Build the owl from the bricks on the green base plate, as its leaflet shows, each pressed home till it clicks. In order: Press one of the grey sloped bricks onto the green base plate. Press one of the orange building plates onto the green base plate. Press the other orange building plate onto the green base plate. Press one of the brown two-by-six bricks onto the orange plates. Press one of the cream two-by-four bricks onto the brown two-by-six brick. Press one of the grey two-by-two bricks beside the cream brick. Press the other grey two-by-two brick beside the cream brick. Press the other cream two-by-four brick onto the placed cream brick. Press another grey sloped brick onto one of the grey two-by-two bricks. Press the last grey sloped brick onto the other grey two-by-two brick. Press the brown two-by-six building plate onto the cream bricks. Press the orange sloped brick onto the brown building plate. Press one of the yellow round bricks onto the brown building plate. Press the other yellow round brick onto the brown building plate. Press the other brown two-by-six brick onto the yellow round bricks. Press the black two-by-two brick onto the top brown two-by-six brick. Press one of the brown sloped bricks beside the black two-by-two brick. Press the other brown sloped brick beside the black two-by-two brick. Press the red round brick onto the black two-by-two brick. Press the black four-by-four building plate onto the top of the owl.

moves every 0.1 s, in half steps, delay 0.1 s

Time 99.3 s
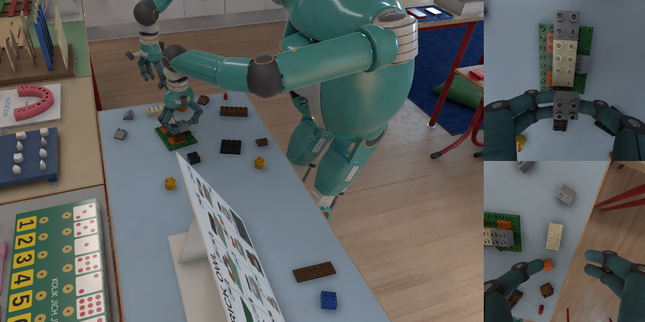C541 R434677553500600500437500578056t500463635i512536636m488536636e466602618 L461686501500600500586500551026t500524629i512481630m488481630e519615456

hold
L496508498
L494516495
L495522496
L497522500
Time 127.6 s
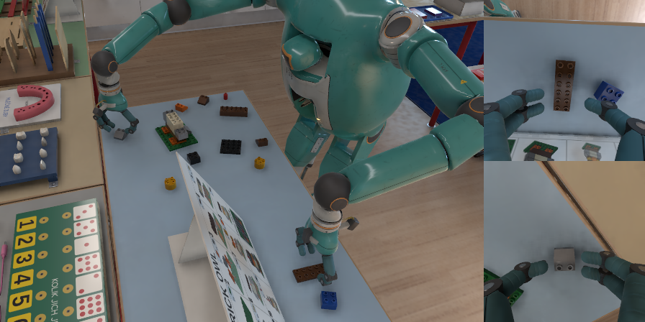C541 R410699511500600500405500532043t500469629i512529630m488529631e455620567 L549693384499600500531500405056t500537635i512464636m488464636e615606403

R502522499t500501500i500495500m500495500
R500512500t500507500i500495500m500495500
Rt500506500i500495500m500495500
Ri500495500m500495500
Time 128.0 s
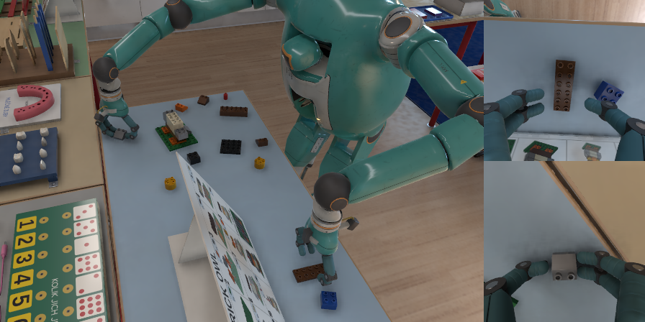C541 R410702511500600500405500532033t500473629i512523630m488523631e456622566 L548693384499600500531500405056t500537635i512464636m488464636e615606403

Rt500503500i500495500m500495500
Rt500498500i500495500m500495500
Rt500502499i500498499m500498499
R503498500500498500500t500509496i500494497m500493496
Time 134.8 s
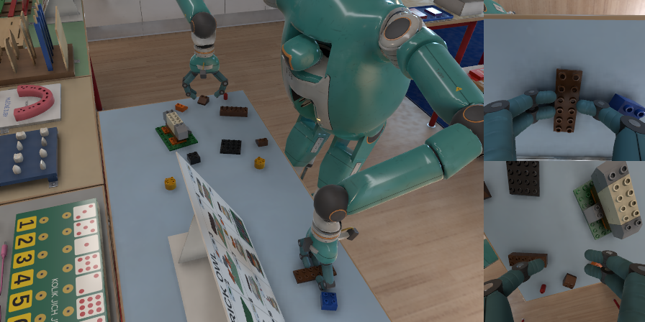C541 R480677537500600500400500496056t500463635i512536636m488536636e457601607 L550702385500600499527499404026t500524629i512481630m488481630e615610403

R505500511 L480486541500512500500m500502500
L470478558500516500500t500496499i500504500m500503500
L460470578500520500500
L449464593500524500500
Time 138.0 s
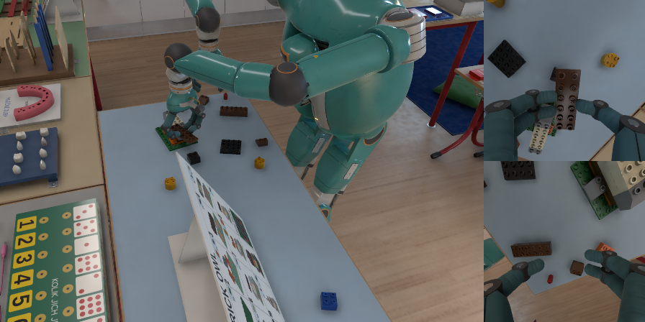C541 R481677548500600500400500508056t500463635i512536636m488536636e467600622 L464676487499600500426499433025t500524630i512482631m488482631e524612447

B500500438
B500500445
B500500457
B500500473
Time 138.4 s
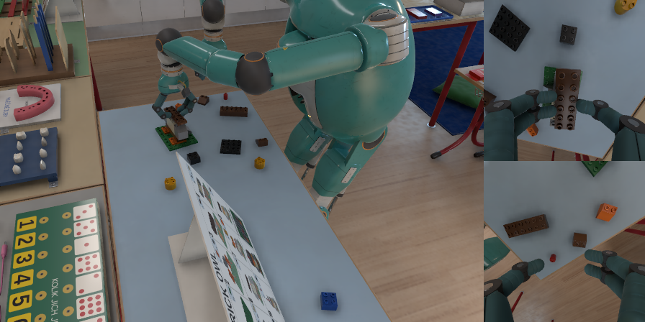C541 R485677566500600500403500526056t500463635i512536636m488536636e483600640 L456676508499600500415499447025t500524630i512482631m488482631e509612457

hold
hold
L500508500500502497500 B500500500
L500514500502504496500
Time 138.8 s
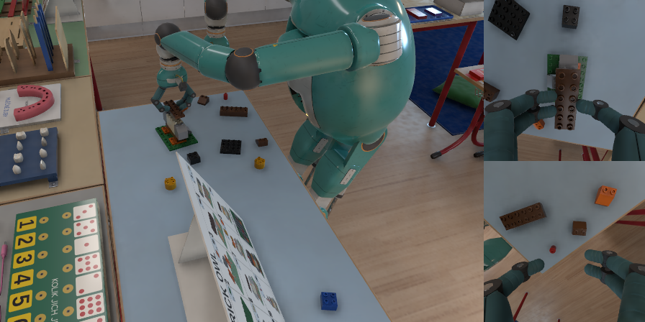C541 R485677569500600500404500529056t500463635i512536636m488536636e485600641 L456677512499600500413499450025t500524630i512482631m488482631e508612459

L501520502502504496500
L500520500
L500516500
L499508498
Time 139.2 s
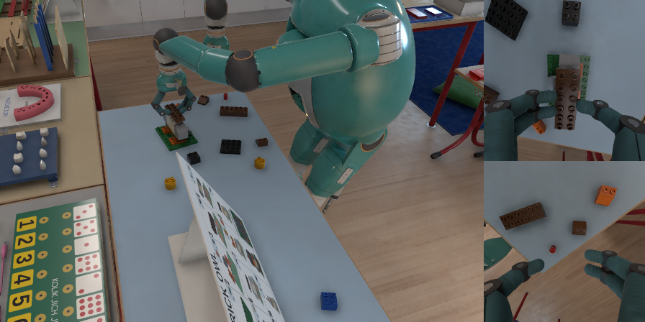C541 R486677569500600500404500529056t500463635i512536636m488536636e485600642 L456681513502600501412502452025t500524630i512482631m488482631e508615460

hold
hold
L500504497
L499506496
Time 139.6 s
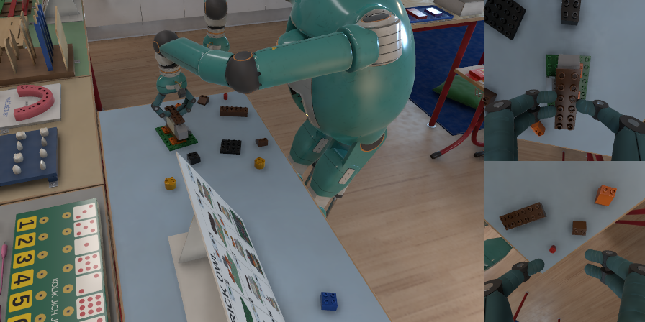C541 R486677569500600500404500529056t500463635i512536636m488536636e485600642 L456682512502600501412502452025t500524630i512482631m488482631e508615460

L500506497
L500504500500498500500
L500504503
L498508504
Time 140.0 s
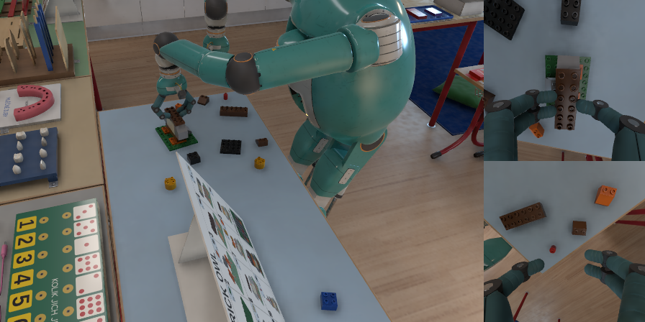C541 R486677569500600500404500529056t500463635i512536636m488536636e485600642 L456682512502600501413502452025t500524630i512482631m488482631e508615460

L500512503
L501516502
L503518500
L502520499
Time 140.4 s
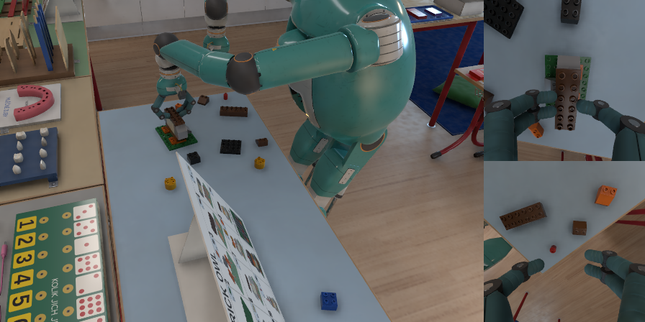C541 R486677569500600500404500529056t500463635i512536636m488536636e485600642 L455683512501600501413501452025t500525629i512482630m488482630e508616460

L502520499
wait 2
L502506499
L502496499
L502494499
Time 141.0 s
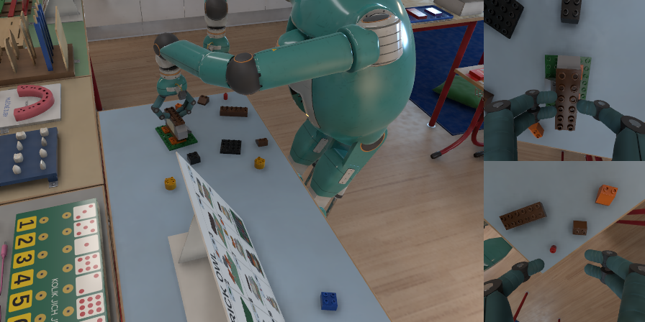C541 R486678569500600500404500529056t500463635i512536636m488536636e485601642 L455683512502600501412502452025t500525629i512482631m488482631e508616460

hold
L500498500
L500502500
L500504500
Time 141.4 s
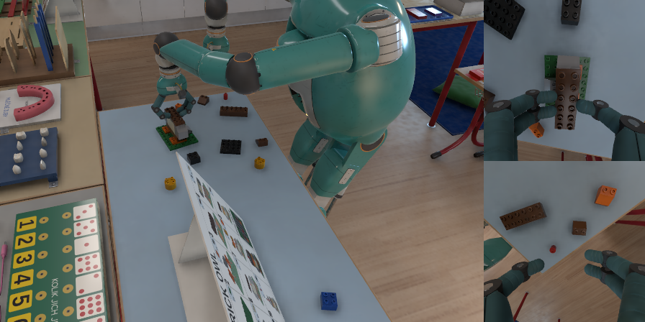C541 R486677569500600500404500529056t500463635i512536636m488536636e485600642 L456683512502600501412502452025t500524630i512482631m488482631e508615460

L500506500
L502510499
L502516499
L502520499
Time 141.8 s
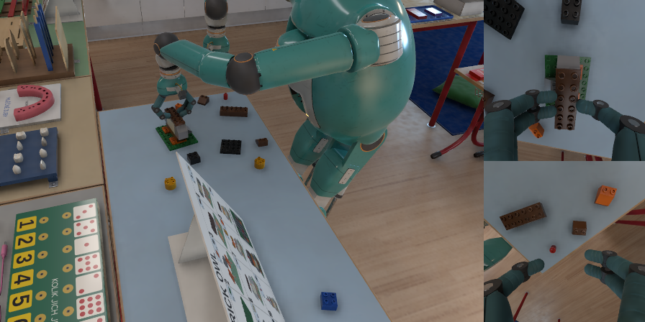C541 R486677569500600500404500529056t500463635i512536636m488536636e485600642 L456683512501600501412501452025t500524629i512482630m488482631e508616460

L502522499
hold
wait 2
L500510497t500497500i500502500m500502500
L500500497t500500501i500501500m500501500
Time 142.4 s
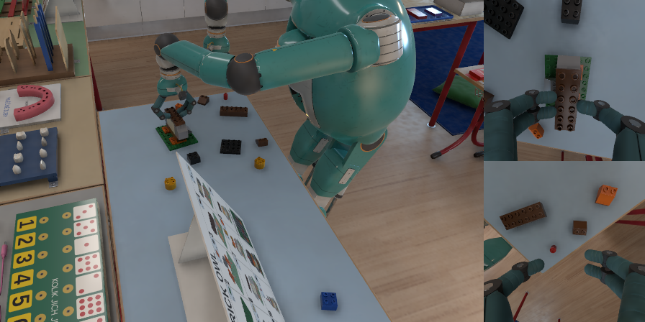C541 R486677569500600500404500529056t500463635i512536636m488536636e485600642 L456683512501600501412502452026t500525629i512482630m488482630e508616460

L500498497t500502500i500499500m500499500
Lt500503500i500497500m500497500
L500498500t500505500i500495500m500495500
Lt500507501i500490500m500490500
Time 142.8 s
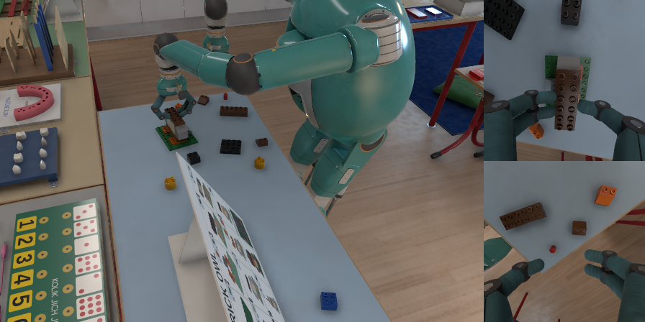C541 R486677569500600500404500529056t500463635i512536636m488536636e485600642 L456683512502600501413502452030t500527629i512480630m488480630e508615460

L500498500t500504500i500491500m500491500
L500498500t500502500
L500498500
Lt500499500
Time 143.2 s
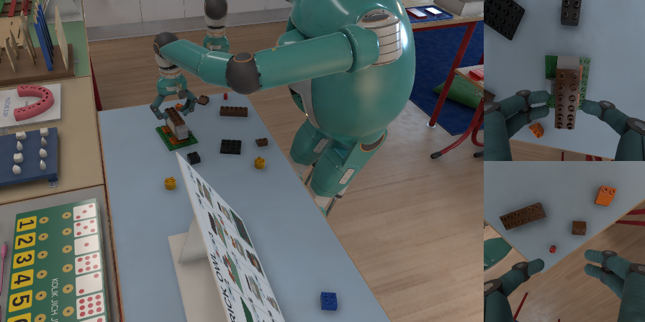C541 R485677569500600500404500529056t500463635i512536636m488536636e485600642 L456682512502600501413502452043t500531629i512471630m488471631e508615460

Lm500499500
hold
L499500498
L492490496498500501500
L484480492496500505500
L474486487495500511500
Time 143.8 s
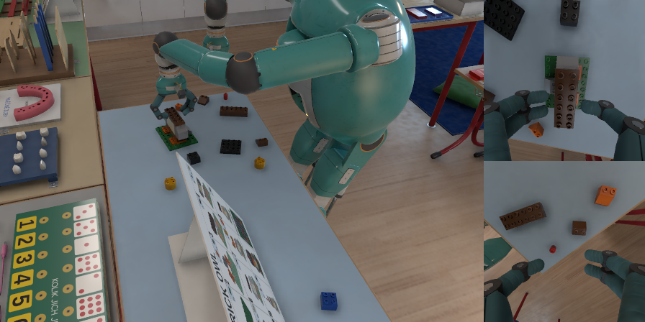C541 R486677569500600500404500529056t500463635i512536636m488536636e485600642 L454681511501600500412501452043t500530629i512471630m488471631e508614460

L468496483494500512500
L475504486494500509500
L487510492497500507500
L497518495
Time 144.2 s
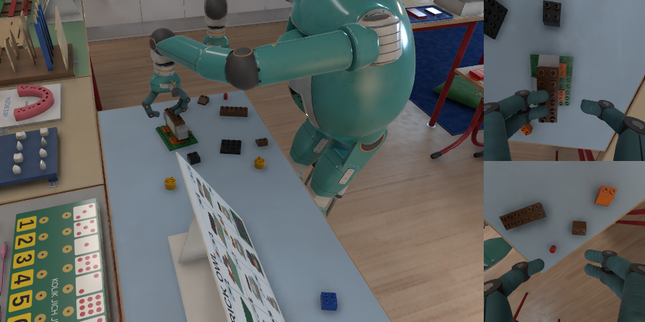C541 R485677569500600500404500529056t500463635i512536636m488536636e485600642 L449680508493600496413492452043t500530629i512471630m488471631e507613460

L502526499
L504534499i500499501
L506542498
L509544499i500496504m500496504
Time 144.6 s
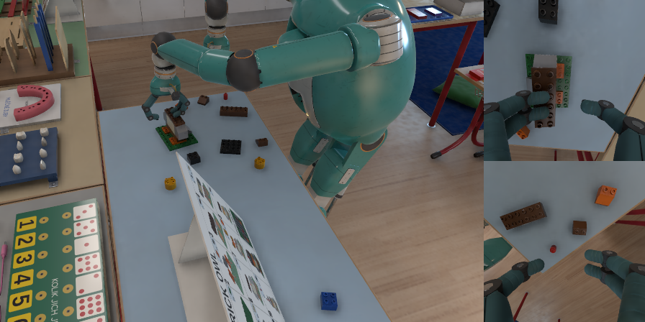C541 R486677569500600500404500529056t500463635i512536636m488536636e485600642 L449682508492600497413492452040t500530629i512474627m488474627e508614460

L506542498i500494506m500495506
L498540494m500493508
L492538489496500501500i500491508m500492508
L490526490i500490509m500491509
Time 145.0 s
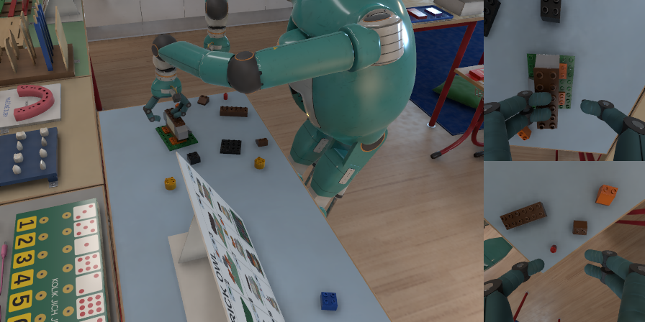C541 R486677569500600500404500529056t500463635i512536636m488536636e485600641 L450683509493600498413493452038t500530629i512475625m488475625e508615460

L493512493i500490510m500490510
L495490496i500490510m500490510
L499474498i500491508
L501478502i500493505
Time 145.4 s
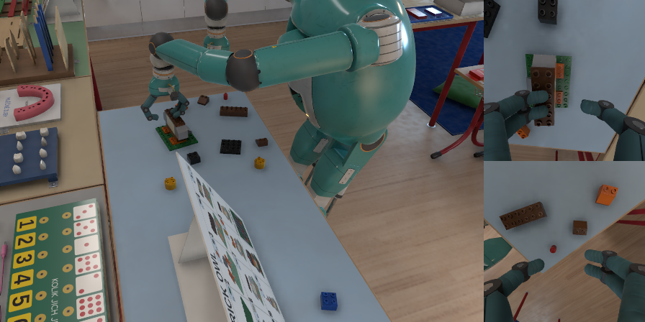C541 R486678569500600500404500529056t500463635i512536636m488536636e485601642 L448681508494600497413493452046t500530629i512467634m488467634e507613460

Li500502498m500503498
Li500506495m500506495
Li500506495m500506495
Li500504497
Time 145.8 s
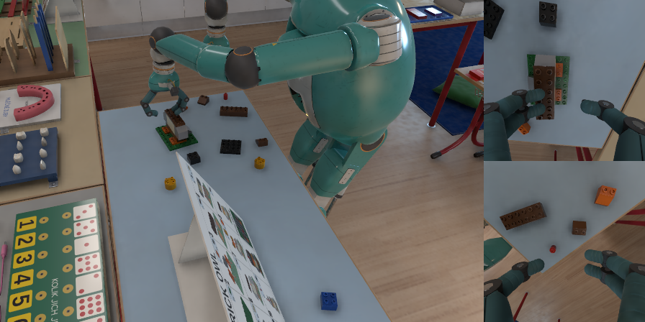C541 R486677569500600500404500529056t500463635i512536636m488536636e485600642 L448678508492600496413491452045t500530629i512468633m488468633e507612460

hold
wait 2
L501504502
hold
hold
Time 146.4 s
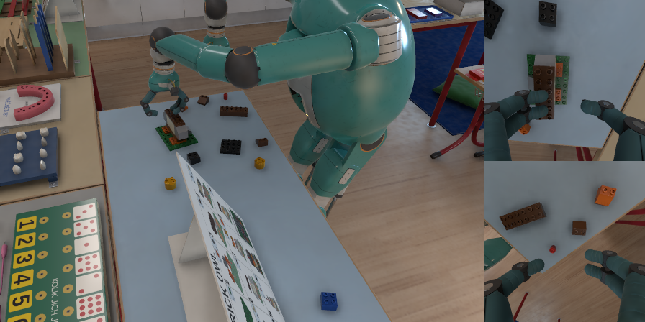C541 R485677569500600500404500529056t500463635i512536636m488536636e485600642 L448678508492600496413491452043t500530629i512470631m488470631e507612460

hold
R491500494500502500500 L502492489t500505504i500494505m500494505
R478500486500506500500 L504482478t500507506
R458502476500510500500 L507482458502502499500t500506505
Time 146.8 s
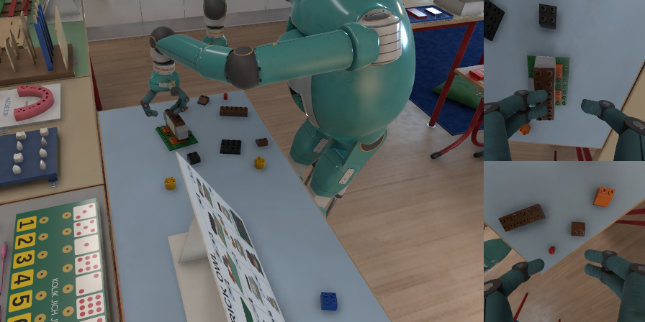C541 R484677568500600500405500530056t500463635i512536636m488536636e484600641 L449677507492600496413491452048t500533631i512468633m488468633e507611459

R438506465500514500500 L509488437502504496500
R419516452500520500500 L513494415502504496500
R408526447500524500500 L517498400502504496500
R414538451500520500500 L520502390502506496500
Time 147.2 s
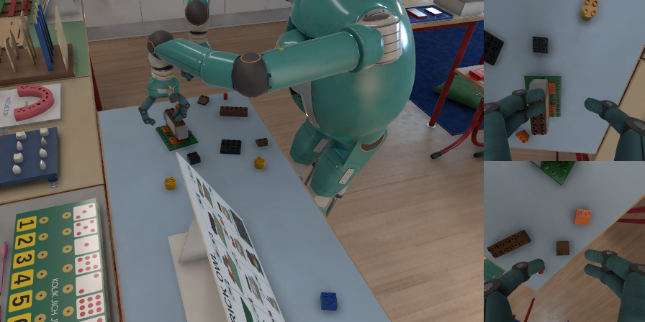C541 R466681558500600500410500544056t500463635i512536636m488536636e477606630 L452675488495600498411494454056t500537635i512465636m488464636e513610443

R429546459498516501500e477530450 L519502388501506494500
R453548472498512501500 L518506391503504493500
R471540484498508501500 L518514398504504495500
R488528494 L516530415502504496500
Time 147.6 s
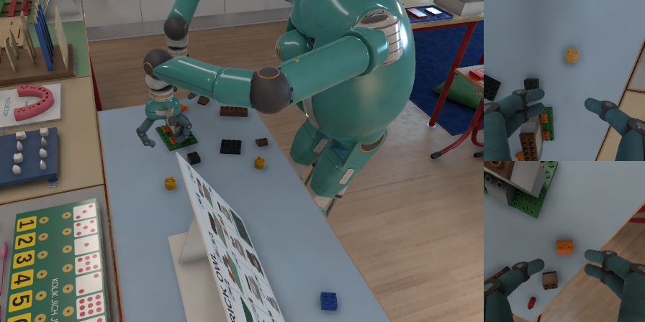C541 R455690552500600500415501553056t500463635i512536636m488536636e474613622 L456676464498600500409499458056t500537635i512465636m488464636e522610429

R497516500 L510548434
R500510500 L506560457499502498500
R500504500 L504562475
L503548490
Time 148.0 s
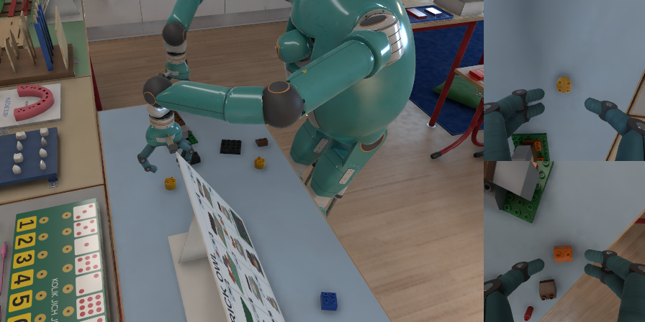C541 R454693552500600499415500553056t500463635i512536636m488536636e474614621 L458688454500600500409500459056t500537635i512465636m488464636e525615425

L500530500
L500514500500500500500
L500504500
hold
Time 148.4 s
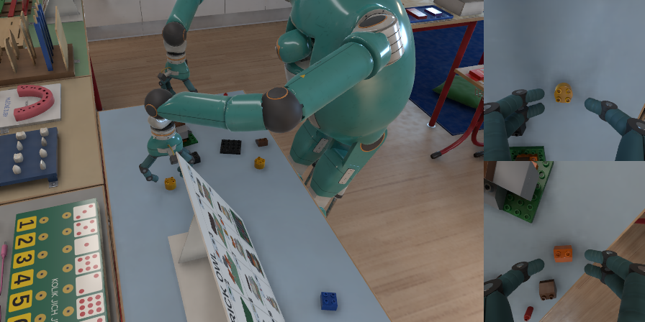C541 R454692552500600499415500553056t500463635i512536636m488536636e474614621 L458692453500600500409500460056t500537635i512465636m488464636e525617426

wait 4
L497498500
hold
L500500500
hold
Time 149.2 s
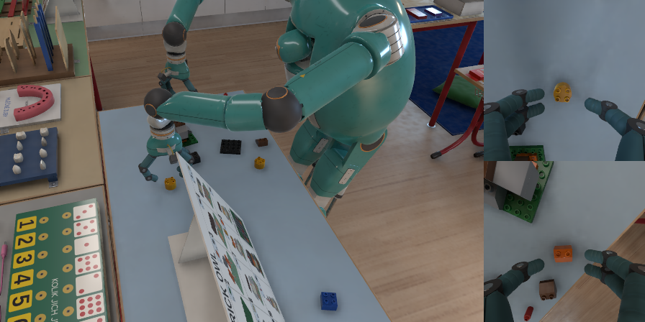C541 R454692552500600499415500553056t500463635i512536636m488536636e474614621 L458692453500600500409500460056t500537635i512465636m488464636e525617426

Rt500502497i500496494m500496494
R500506500t500505494i500495494m500495494
R502512499500498500500m500495496
R503520498502496499500i500496499m500495499
R502528499t500501499i500495500m500495500
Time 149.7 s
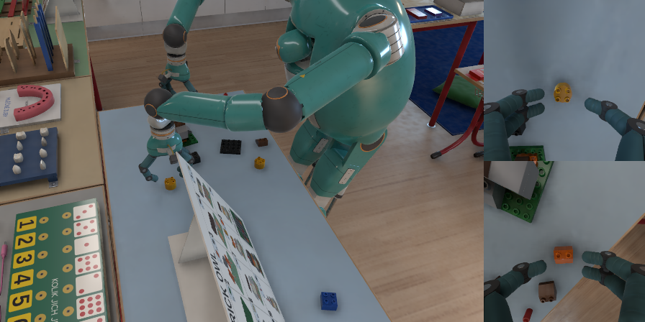C541 R455695551500600500414500552046t500468629i512531630m488530631e474615621 L458692453500600500409500460056t500537635i512465636m488464636e525617426

R502532499t500501500m500495500
R500530500t500502500i500495500m500495500
R500522500t500503500i500495500m500495500
R500512500t500507500i500495500m500495500
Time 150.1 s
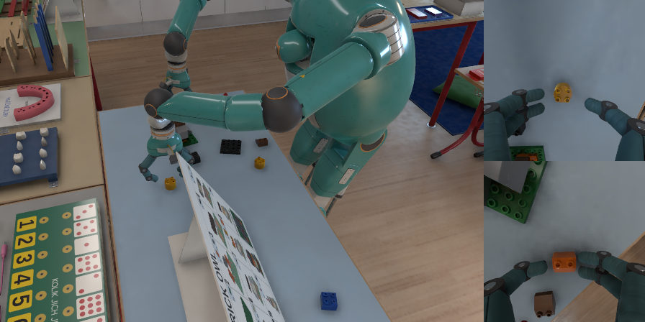C541 R455701551500600500414500551038t500470629i512525631m488524631e474619620 L458692453500600500409500460056t500537635i512465636m488464636e525617426

Ri500495500m500495500
R500502500i500495500m500495500
Rt500503500i500495500m500495500
Rt500501499i500498499m500498499
Rt500508496i500494496m500493496
R499500498500498500500t500514493i500489494m500489494
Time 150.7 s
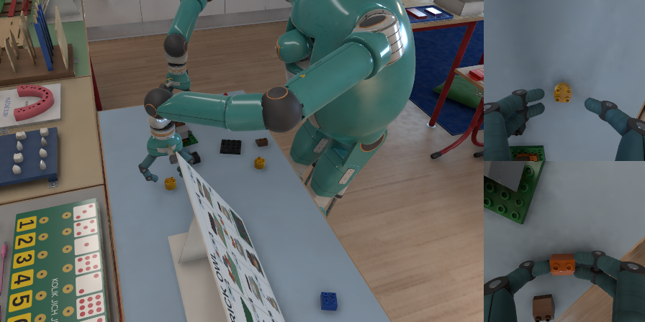C541 R455702551500600500414500551028t500474629i512520631m488520631e474619619 L458692453500600500409500460056t500537635i512465636m488464636e525617426

R492496496500492500500t500516492i500488494m500487494
R481490491500482500500t500517492i500486494m500486494
R467482482500466500500
R454474474500450500500
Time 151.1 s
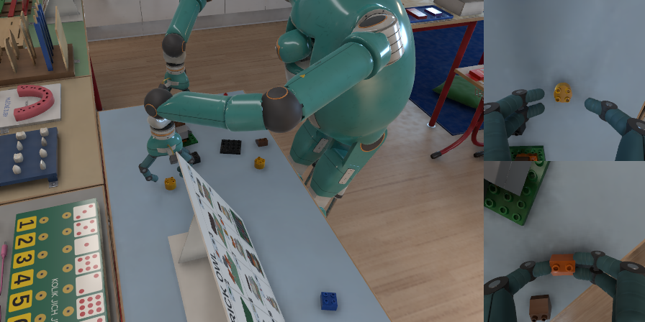C541 R452700550500600500409500542026t500476629i512519630m488519630e473618617 L458692453500600500409500460056t500537635i512465636m488464636e525617426

R446466465500434500500m500486493e484478457 L500500500
R443458457500420500500e483474448
R448454454498412501500e484478447
R459456453500410500500e487482448
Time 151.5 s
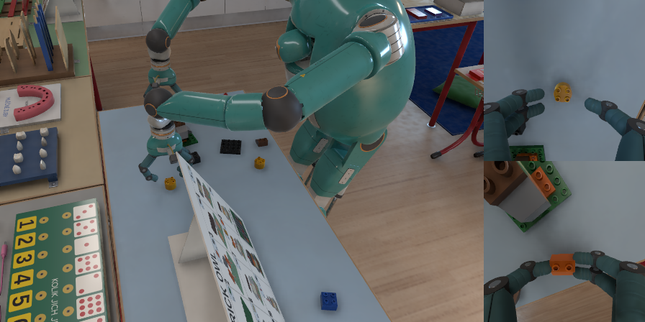C541 R440692542500600500401500490026t500476629i512519630m488519630e469614606 L458692453500600500409500460056t500537635i512465636m488464636e525617426

R471456452500410500500e490480448
R484456450500410500500
R497462451500410500500
R510472451500410500500
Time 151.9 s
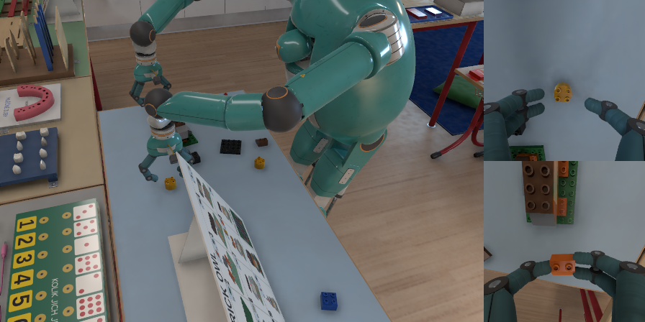C541 R434683531500600500429500429026t500476629i512519630m488519630e467610595 L458692453500600500409500460056t500537635i512465636m488464636e525617426

R521480451498410501500
R531486451498410501500e498490467
R546494450500410500500e500492466
R553500450500414500500e501498467
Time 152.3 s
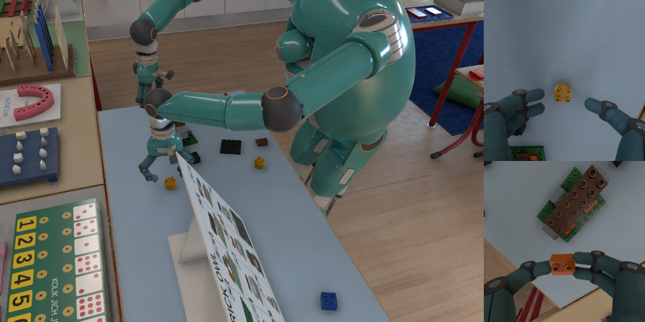C541 R439679520500600500490500401026t500476629i512519630m488519630e467608588 L458692453500600500409500460056t500537635i512465636m488464636e525617426

R553502457500426500500
R548500468500442500500
R535498477500460500500
R522500487500476500500
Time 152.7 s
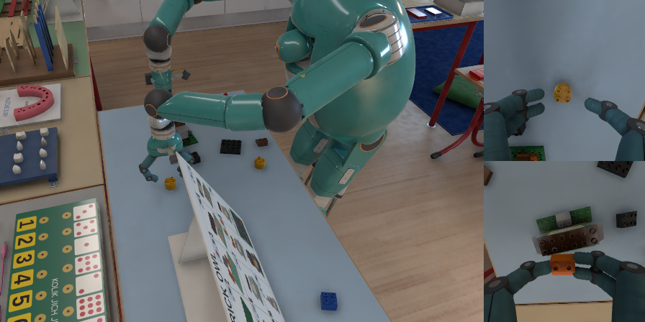C541 R451679511500600500540500409026t500476629i512519630m488519630e467608583 L458692453500600500409500460056t500537635i512465636m488464636e525617426

R513502494500490500500
hold
R500500500
hold
